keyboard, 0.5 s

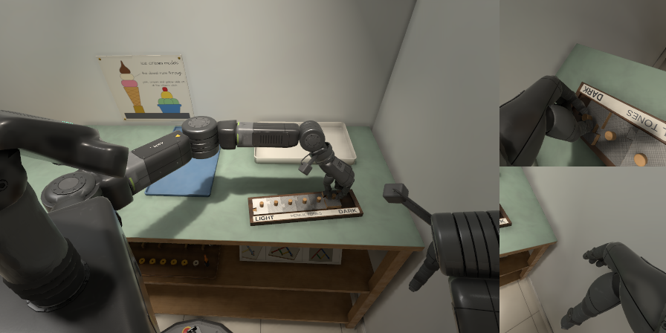R 311 457 216, 0 100 0, 85 0 53, 96, tips 15 -12 123, 21 106 124, 4 106 125, -13 107 122, -28 104 102. L 244 643 540, 2 100 5, -90 -1 44, 2, tips 14 -34 125, 16 -57 126, 7 -44 67, -10 -42 60, -22 -40 54. Base. Camera 693, -2 69 73, 100 3 0

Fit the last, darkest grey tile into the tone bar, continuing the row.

L> f4 s1 k1 x1
